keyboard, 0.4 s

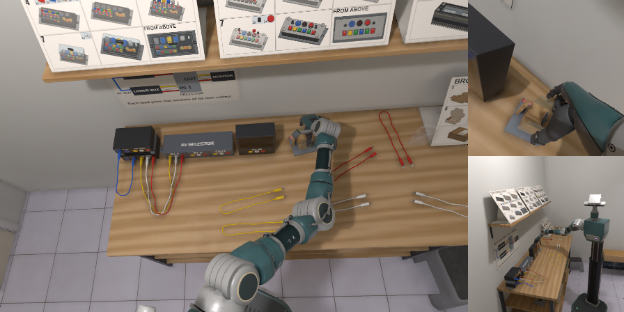R 179 1190 635, -7 100 -3, -18 2 98, 58, tips 15 -3 125, 15 96 126, 6 43 73, -10 41 62, -22 40 57. Base. Camera 1276, -9 91 42, 100 10 0

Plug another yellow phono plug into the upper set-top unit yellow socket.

> d1 r45 ring 0 0 2 little 1 0 1
